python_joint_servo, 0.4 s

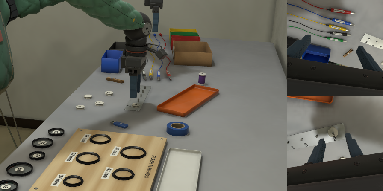R joints -39 134 31 117 113 -61 55, 680 -313 57, 0 0 -100, -13 -99 0, 48. L joints 106 35 -89 103 105 -96 69, 733 70 196, 0 0 -100, 0 -100 0, 110. Torso joints 443. Camera 739 -1753 540, -2 95 -33, 100 4 4
right.servo_j([-0.689, 2.335, 0.548, 2.045, 1.980, -1.073, 0.961])
right.gripper.move(0.048)
left.servo_j([1.857, 0.609, -1.559, 1.805, 1.834, -1.684, 1.213])
left.gripper.move(0.110)
torso.move(0.443)

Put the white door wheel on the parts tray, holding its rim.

right.servo_j([-0.733, 2.352, 0.542, 2.040, 1.956, -1.031, 0.976])
